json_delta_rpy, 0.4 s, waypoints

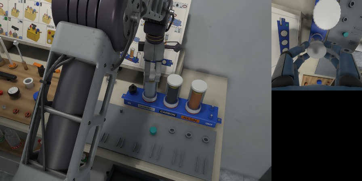R 929 -22 164, 1 0 -100, -96 -26 -1, 38, tips 19 -27 146, 18 27 146, -18 28 146, -18 -28 146. Camera 287 -162 748, 66 21 -72, 32 -95 2

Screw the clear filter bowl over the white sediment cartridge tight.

{"arm": {"position": {"x": 0.0, "y": -0.1, "z": 0.0}, "rotation": {"roll": 0.0, "pitch": 0.0, "yaw": 1.5}, "grip": 0.32, "thumb": {"thumb_x": 0.0, "thumb_y": -1.0, "thumb_z": 0.0}, "index": {"index_x": 0.0, "index_y": 1.0, "index_z": 0.0}, "middle": {"middle_x": 0.0, "middle_y": 1.0, "middle_z": 0.0}, "ring": {"ring_x": 0.0, "ring_y": -1.7, "ring_z": -0.3}}}
